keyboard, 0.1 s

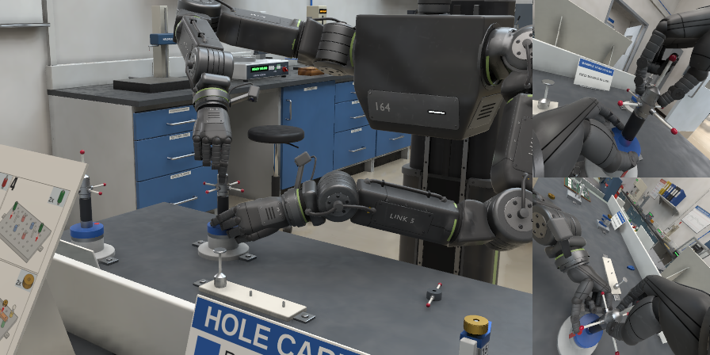R -76 278 1138, 0 100 -1, 11 -1 -99, 10, tips 14 23 104, 13 54 106, 5 38 58, -9 34 52, -18 34 47. L -67 356 1137, -64 41 65, 72 3 69, 23, tips 13 -15 105, 13 -64 106, 5 -37 62, -8 -34 56, -18 -33 50. Base. Camera 416, 0 24 97, 100 -1 0

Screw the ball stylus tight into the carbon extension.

R> thumb -5 2 0 index 4 -2 0 L> z5
